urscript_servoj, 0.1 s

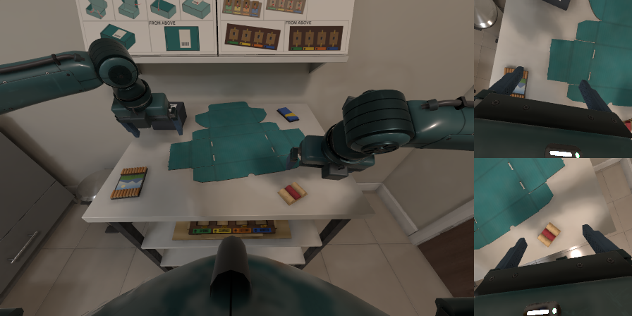R joints 98 55 -89 140 71 -94 93, 384 -193 129, 46 -9 -88, -17 -99 1, 110. L joints 100 48 -92 105 80 -84 62, 522 211 140, 35 3 -94, 8 -100 -1, 110. Torso joints 300. Base. Head -1 44. Camera 111 -2 431, 71 -2 -70, -2 -100 0
servoj([1.7075, 0.9552, -1.5490, 2.4366, 1.2391, -1.6461, 1.6268]) # right
rq_move(0) # right
servoj([1.7508, 0.8325, -1.6110, 1.8271, 1.3937, -1.4636, 1.0801]) # left
rq_move(0) # left
set_torso([0.300])
set_base([0.000, 0.000, 0.0000])
set_head([-0.0239, 0.7741])

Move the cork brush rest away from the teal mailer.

servoj([1.6939, 0.9025, -1.5478, 2.3779, 1.2852, -1.6871, 1.7186]) # right
rq_move(83) # right
servoj([1.7498, 0.8326, -1.6111, 1.8244, 1.3942, -1.4625, 1.0776]) # left
set_base([0.000, 0.000, 0.0001])
